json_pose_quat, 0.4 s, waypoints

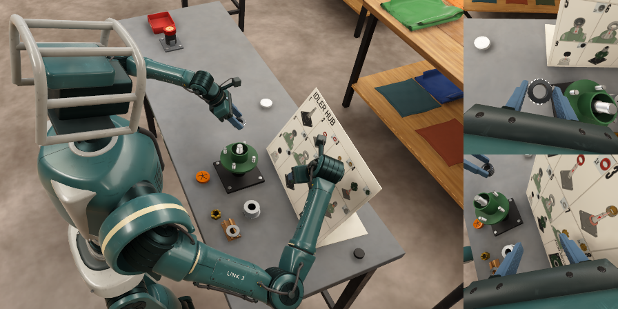R 540 -131 186, 20 52 -83, 93 -36 0, 72. L 513 202 135, 52 -26 -82, -44 -90 0, 49. Base. Camera -2 -623 1108, 33 55 -77, 87 -49 1
{"right": {"position": [0.540, -0.131, 0.186], "rotation": [0.163, -0.788, -0.543, -0.239], "gripper": 0.072}, "left": {"position": [0.513, 0.202, 0.135], "rotation": [0.069, 0.928, -0.216, 0.295], "gripper": 0.049}, "base": [0.000, 0.000, 0.000]}

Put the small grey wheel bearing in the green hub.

{"left": {"position": [0.434, 0.128, 0.186], "rotation": [0.076, 0.922, -0.243, 0.290], "gripper": 0.039}}
